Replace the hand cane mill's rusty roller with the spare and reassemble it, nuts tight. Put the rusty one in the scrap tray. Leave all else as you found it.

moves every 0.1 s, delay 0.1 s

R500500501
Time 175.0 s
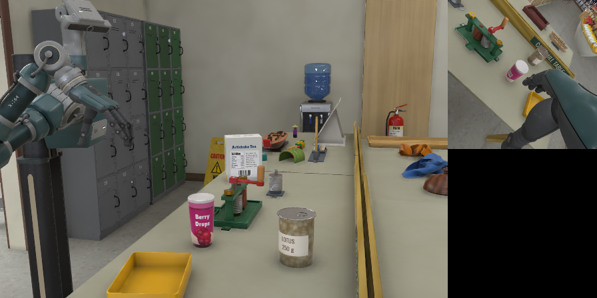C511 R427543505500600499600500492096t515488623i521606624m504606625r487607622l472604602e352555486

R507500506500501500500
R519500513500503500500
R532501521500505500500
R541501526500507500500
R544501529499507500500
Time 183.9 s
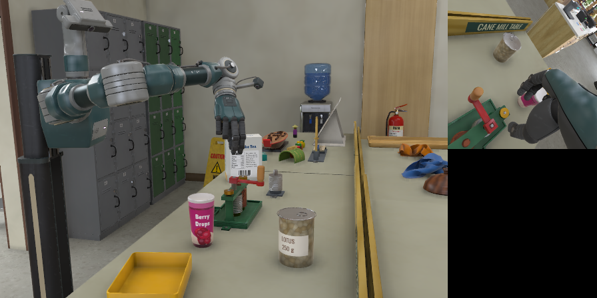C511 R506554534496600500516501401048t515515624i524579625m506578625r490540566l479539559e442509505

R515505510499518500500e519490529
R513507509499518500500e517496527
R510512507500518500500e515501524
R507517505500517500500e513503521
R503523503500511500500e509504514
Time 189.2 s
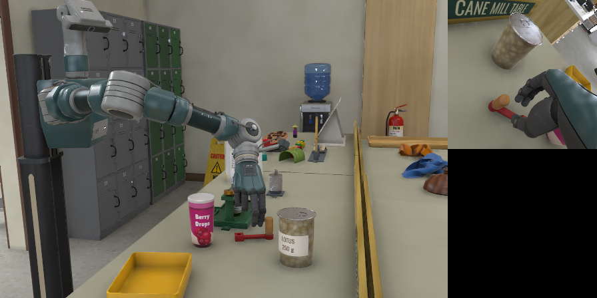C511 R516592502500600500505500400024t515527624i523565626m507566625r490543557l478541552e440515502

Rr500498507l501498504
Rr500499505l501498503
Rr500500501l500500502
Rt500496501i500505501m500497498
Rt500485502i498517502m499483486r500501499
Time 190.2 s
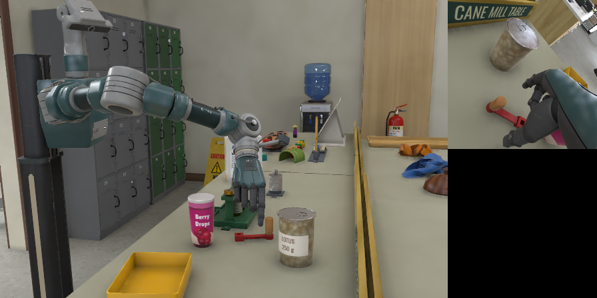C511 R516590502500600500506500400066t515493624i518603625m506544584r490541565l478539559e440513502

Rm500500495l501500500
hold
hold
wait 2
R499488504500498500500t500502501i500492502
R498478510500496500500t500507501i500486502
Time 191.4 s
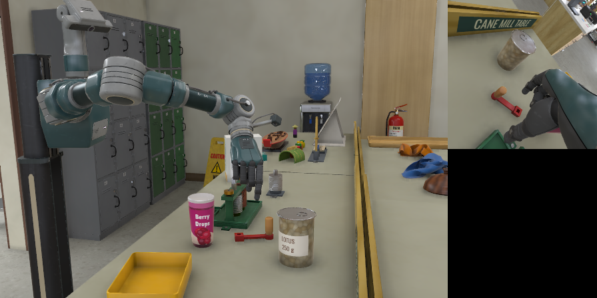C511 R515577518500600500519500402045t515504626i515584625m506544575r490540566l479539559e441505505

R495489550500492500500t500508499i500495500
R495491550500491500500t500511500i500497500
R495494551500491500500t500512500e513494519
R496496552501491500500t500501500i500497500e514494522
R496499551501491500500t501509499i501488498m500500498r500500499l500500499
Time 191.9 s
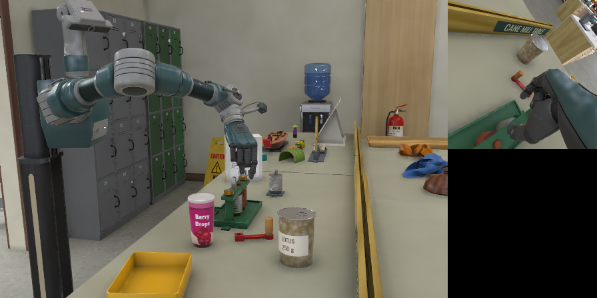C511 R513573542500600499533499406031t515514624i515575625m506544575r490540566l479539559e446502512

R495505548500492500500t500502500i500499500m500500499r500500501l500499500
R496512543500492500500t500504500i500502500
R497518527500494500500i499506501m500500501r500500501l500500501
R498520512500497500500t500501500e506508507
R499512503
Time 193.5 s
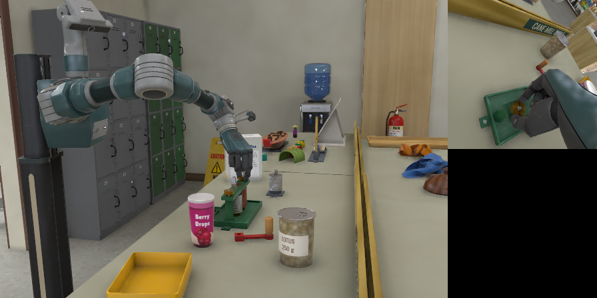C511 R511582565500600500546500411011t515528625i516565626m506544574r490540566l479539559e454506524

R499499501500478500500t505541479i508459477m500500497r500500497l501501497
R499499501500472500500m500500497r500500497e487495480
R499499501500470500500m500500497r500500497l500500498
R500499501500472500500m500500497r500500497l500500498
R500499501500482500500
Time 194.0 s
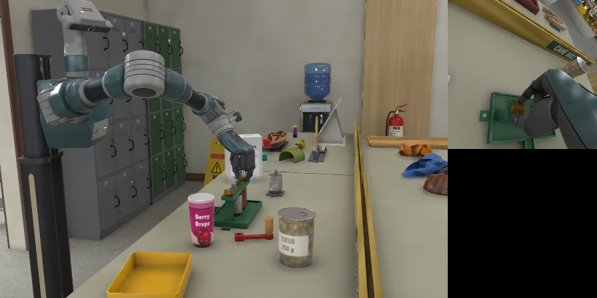C511 R511582565500600500578500437009t516530624i515565625m506544569r490540561l479540555e449504516

Rm500500497r500501497l500501498
hold
Rm500500497l500501498
Rt503531487i506467485
R500499502t501511497i502488497m500500501l500499500
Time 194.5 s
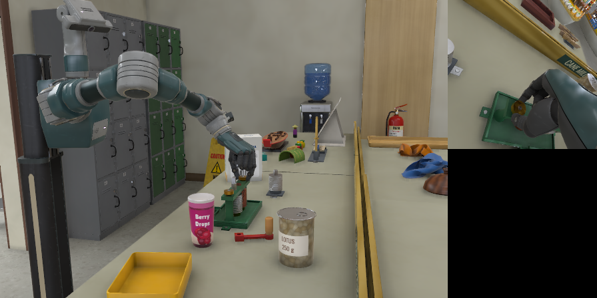C511 R511582565500600500587500451009t516530624i515565625m506544564r491541557l479541552e446505512

Rt500499500i500501500r500500501l500499501
R500499503i499502500
Rt501499500i500502500
Rt501499500i500502500
Rt501494500i500505500m500500501r500500501l500500501
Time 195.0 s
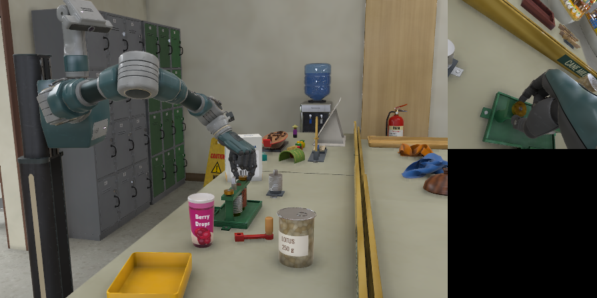C511 R512582566500600500587500450014t515527624i515567626m506544566r491540558l478540553e447505513

Rt501490500i500508500m500500502r500500502l501499502
R498500502t500492500i500506500r499501504l501498503
R491500511t500496500i500503500m500500506r499500504l501498503
R485500520t499500500m500500506r500500504l500500502
R485499518m500500506r500500502l500500502
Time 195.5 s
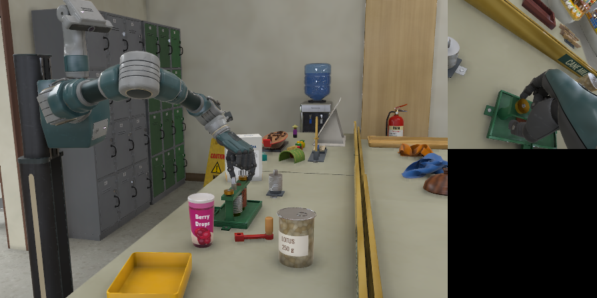C511 R510582568500600500587500450027t515518624i515577626m506544570r490541562l479538556e447505513

R486500511i501493499r500500502e502497504
R486500500i500491499r500500502l500500502
R486500491i499491499
R489501484i498494499
R495501481r500500501l500501501
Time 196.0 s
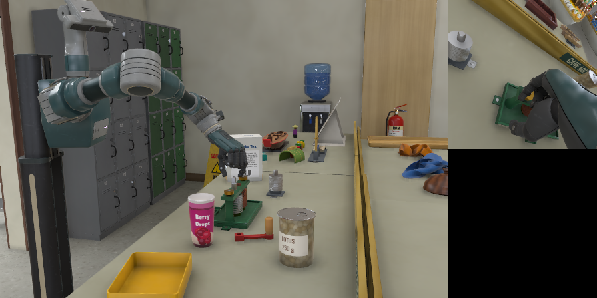C511 R503581571501600500587500452022t515519624i517567624m506544574r490540565l478538559e447503514

R503501486i497506501
R508501492i497510501
R512501501i497513502
R514501508i498517502
R514500516i497520503
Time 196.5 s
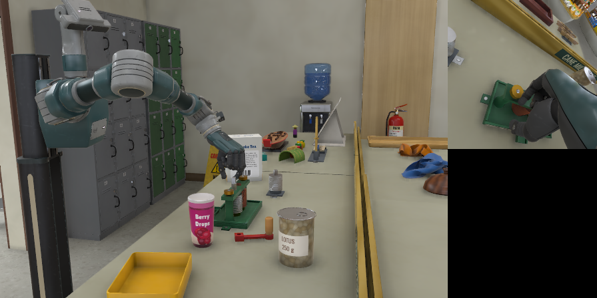C511 R503581565500600499586500449018t515519624i516560622m506544574r490540566l478539560e445504510

R513500521i497525503e509498514
R509501517i497529504
R499503505i497530503
R489502495i499517500
R486498490i500507499
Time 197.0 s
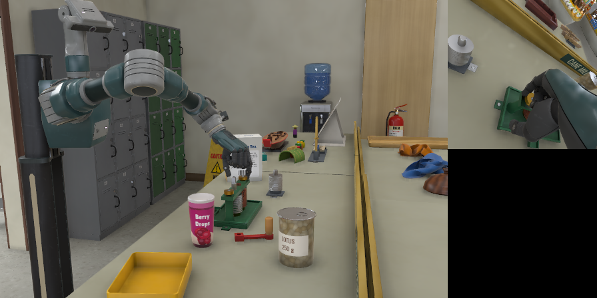C511 R507582573500600500587500451031t515519624i514587626m506544574r490540566l478539560e449504516

R488499487i499497500
R492499486i498487501
R498498490i498480501
R505498496i500479500
R510499503i501481499
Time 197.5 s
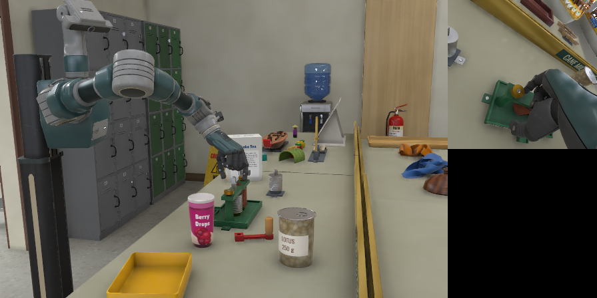C511 R503581566500600500587500450032t515519624i513587625m506544574r490540566l478539560e444504510

R512499508i502483499
R515499504i503485499e505499507
R517498499i503486499
R511498498i502487499
R503499499
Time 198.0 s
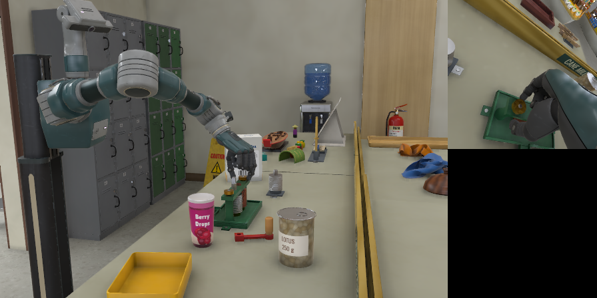C511 R511581566500600500587500450022t515519624i516568624m506544574r490540566l478539560e447504513

Ri500497500
Ri501500500
Ri500501500
Ri500503500
R495500507i499504500
R488501518i499505500
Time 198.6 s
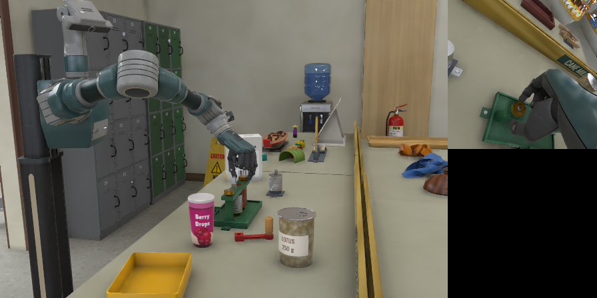C511 R511581565500600500587500450022t515519624i516569625m506544574r490540566l478539560e446504512

R485501522i499504500
R485501517i500498500
R486501506i500492500
R485501495i500491500
R487501487i499492499
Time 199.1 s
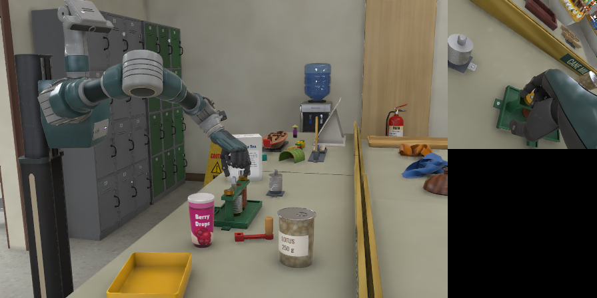C511 R506582573501600500587499452027t514519624i517578626m506544574r490540566l478539560e448504515

R491501481i498494499e491498488
R499501482i497502500
R506501488i497507501
R511501497i497510502
R513501505i498513502
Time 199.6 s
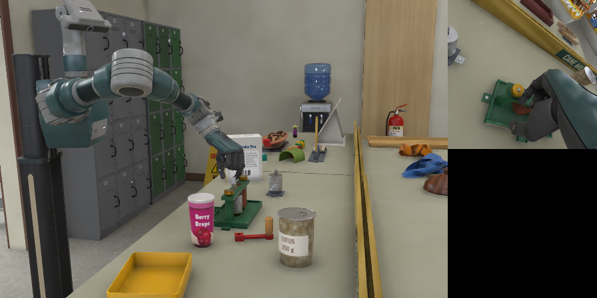C511 R503581565500600500587500450019t515519624i516563623m506544574r490540566l478539560e444504510

R514501513i498516503
R513501520i498521503
R511501523i498524503
R508502518i497529503
R497503502i498529502
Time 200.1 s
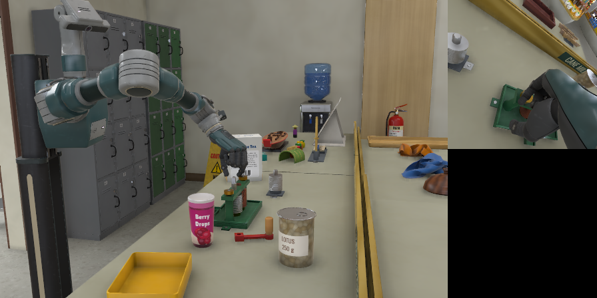C511 R506581573501600500587499450022t515519624i515568625m506544574r490540566l478539560e448504515

R488500492i499515499
R486498487i500505500e491497488
R490499483i498497500e490497487
R495499484i495486501e492499490
R500499490i497478501
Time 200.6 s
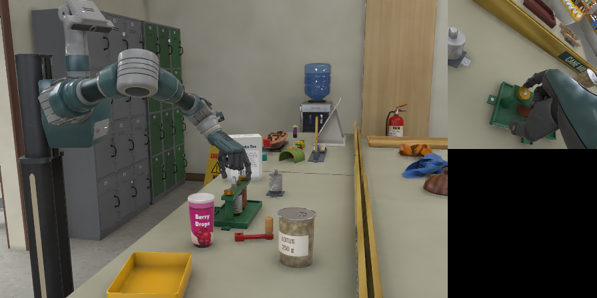C511 R503582567500600500587500451036t515519624i515596625m506544574r490540566l478539560e446503512

R507499499i500480500
R512499507i501484499
R510499513i501487499
R506499518i502487498
R499499519i503484498
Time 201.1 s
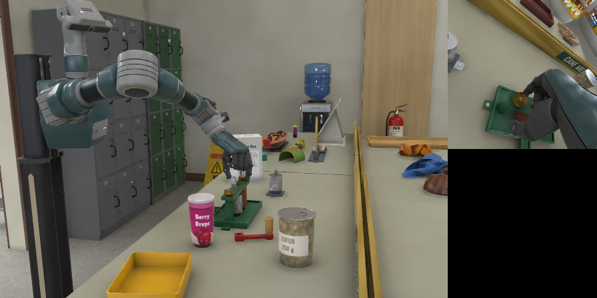C511 R508582567500600500586500450029t515519624i513582626m506544574r490540566l478539560e446504512

R491499515i503482498
R486500505i502481498
R485499494i500489498
R489500489i500502500e492497489
R494500487i499508501
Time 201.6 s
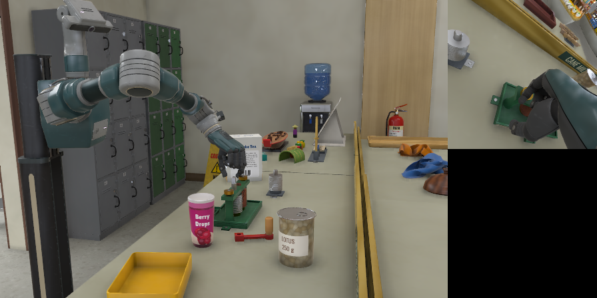C511 R503581570500600500587500451019t515519624i516563623m506544574r490540566l478539560e447504514

R500500489i499511502
R505500491i498513502
R510500497i498515503
R514500504i498518503
R515500512i499522503
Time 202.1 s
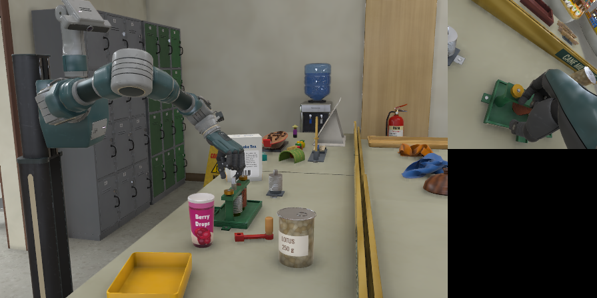C511 R503581566500600500587500450018t515519624i516561623m506544574r490540566l478539560e444504510

R514500518i499527503
R511501517i498532503
R503502509i498534502
R493502499i498526500
R486499494i499508499e494497493
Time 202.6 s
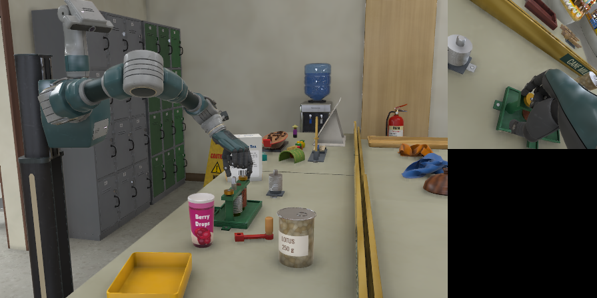C511 R506582572500600500587500451033t515519624i515591625m506544574r490540566l478539560e448504515

R487498491i499493501e492496490
R491499488i499483501
R496498489i499476501
R501499493i499474500
R505499499i499474499
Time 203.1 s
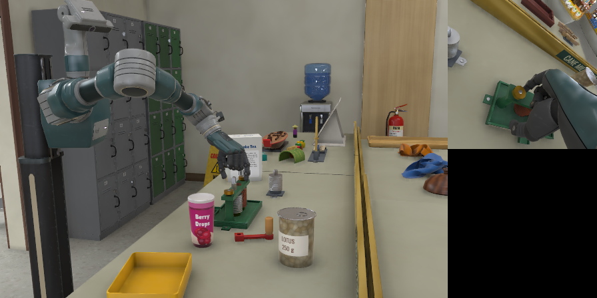C511 R504582566500600500587500451033t515519624i515590625m506544574r490540566l478539560e445503510

R508499506i501477498
R512499507i502480498
R517499502i503482497
R515499500i503484497
R508498502i502489498
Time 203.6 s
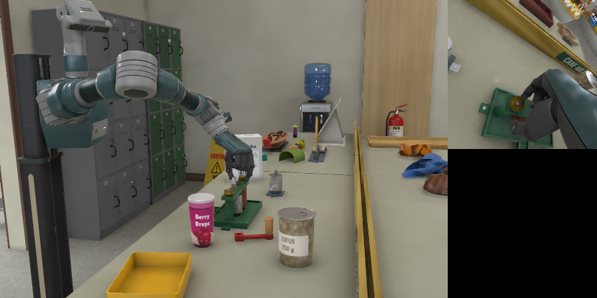C511 R510582564500600500586500450021t515519624i515567624m506544574r490540566l478539560e446505512

Ri501495499
R500498503i501497500
Ri501499500
Ri501500500
R495499508i500502500e502497504
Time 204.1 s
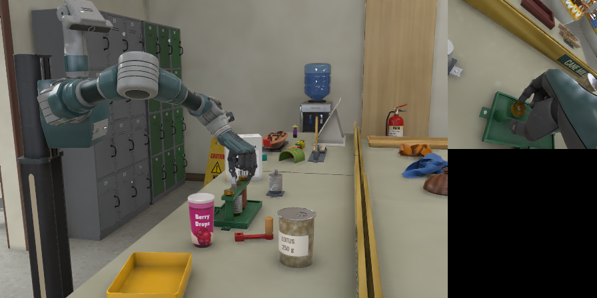C511 R511582565500600500587500450021t515519624i516566624m506544574r490540566l478539560e446505512

R489500520i500503500e506496510
R485500523i500502500
R485501517i500496500
R485501506
R485501495i498495500
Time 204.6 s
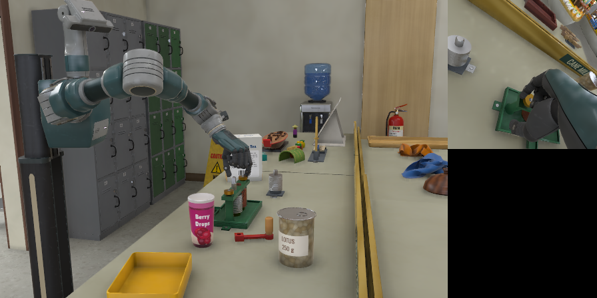C511 R507582573501600500587499451025t515519624i517574626m506544574r490540566l478539560e449503516

R488501487
R493501483
R500501485i498507500
R506501490i498510501
R511501497i498513501
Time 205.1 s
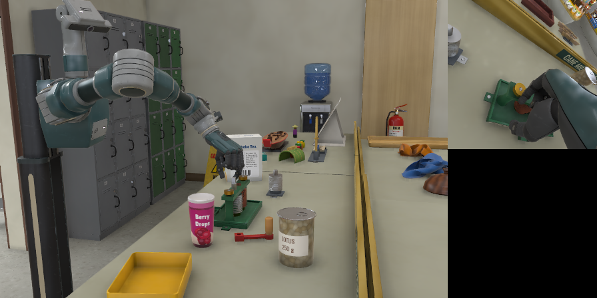C511 R502582566500600500587500451019t514519624i515563624m506544574r490540566l478539560e445504510

R513501505i498516502
R514501514i498518502e509500512
R511501521i499516501e510498515
R503501521
R493500513i502495501
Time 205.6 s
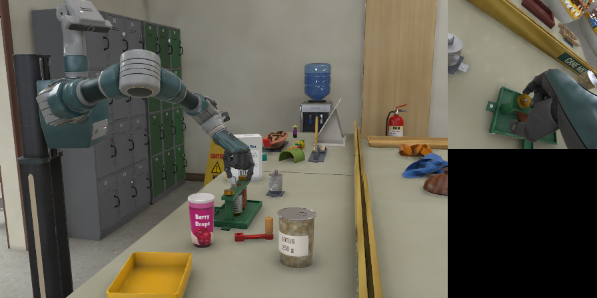C511 R508582570500600500587500450031t515519624i513586625m506544574r490540566l478539560e448504514

R487499503i502493501
R486499495i501491500
R488500489i499488500
R491501483i498486499
R495501480i496486499
